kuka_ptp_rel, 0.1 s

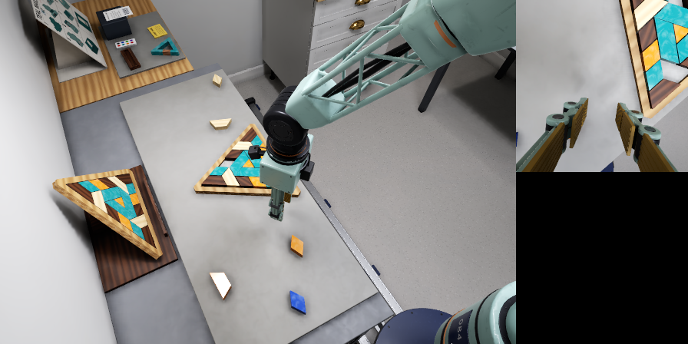R joints 11 27 116 -1 36 -4, 682 -125 108, 2 -1 -100, -10 -99 1, 50. Torso joints 72. Base. Camera 582 345 926, 19 -55 -81, -95 -31 -1

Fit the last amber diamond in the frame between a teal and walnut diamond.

PTP_REL {A1 -1.11, A2 -0.74, A3 2.19, A4 -0.05, A5 -1.25, A6 3.37}
